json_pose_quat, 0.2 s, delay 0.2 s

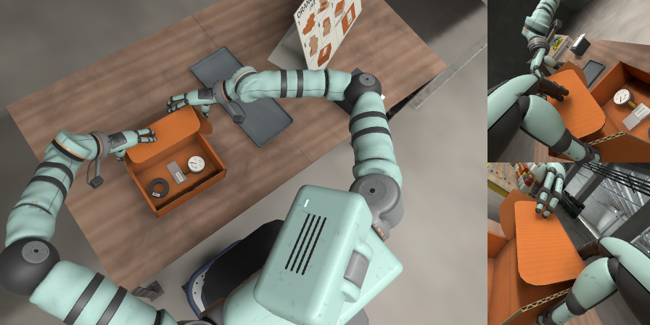R 541 -83 200, 15 35 -92, 58 72 37, 81, tips 13 -8 102, 17 88 105, 4 90 105. L 520 85 218, 2 -24 -97, 5 97 -24, 81, tips 13 9 103, 18 -89 104, 3 -90 105. Base. Camera 116 181 1179, 21 -29 -93, -60 -79 12
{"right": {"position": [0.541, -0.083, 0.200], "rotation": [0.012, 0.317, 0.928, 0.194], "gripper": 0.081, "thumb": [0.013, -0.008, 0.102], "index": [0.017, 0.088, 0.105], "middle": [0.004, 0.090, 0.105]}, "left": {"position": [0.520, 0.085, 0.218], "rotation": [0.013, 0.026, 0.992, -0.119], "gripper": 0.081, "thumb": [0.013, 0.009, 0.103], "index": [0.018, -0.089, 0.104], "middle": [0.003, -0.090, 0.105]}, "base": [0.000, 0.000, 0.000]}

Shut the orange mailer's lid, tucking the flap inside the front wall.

{"right": {"position": [0.537, -0.069, 0.201], "rotation": [0.018, 0.281, 0.939, 0.196], "thumb": [0.016, -0.006, 0.103], "index": [0.017, 0.089, 0.104]}, "left": {"position": [0.515, 0.077, 0.222], "rotation": [0.038, 0.017, 0.986, -0.163], "gripper": 0.069, "thumb": [0.013, 0.005, 0.104], "index": [0.017, -0.090, 0.104], "middle": [0.003, -0.084, 0.106]}}
